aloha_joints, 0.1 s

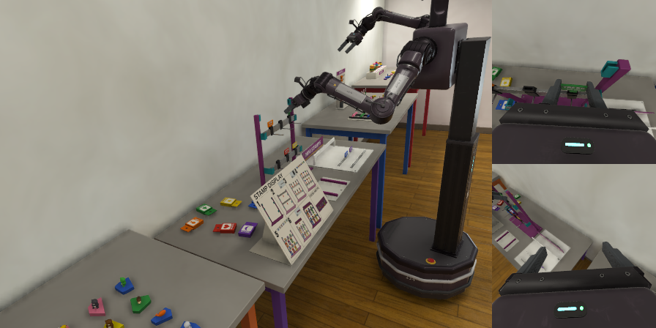R joints 116 60 -94 90 -59 23 83, 628 -223 582, 51 54 -66, 75 -66 4, 110. L joints 11 45 12 102 -55 -44 71, 612 434 367, 78 10 -62, 12 -99 0, 48. Torso joints 847. Base. Camera -366 1824 800, 64 -66 -39, -75 -65 -11
[0.186, 0.784, 0.215, 1.772, -0.966, -0.771, 1.231, 0.44, 2.022, 1.050, -1.633, 1.563, -1.035, 0.399, 1.456, 1.00, 0.847, 0.000, 0.000, 0.000]

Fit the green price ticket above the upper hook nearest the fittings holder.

[0.180, 0.781, 0.218, 1.768, -0.954, -0.768, 1.228, 0.43, 2.022, 1.049, -1.633, 1.563, -1.035, 0.399, 1.456, 1.00, 0.847, 0.000, 0.000, 0.000]
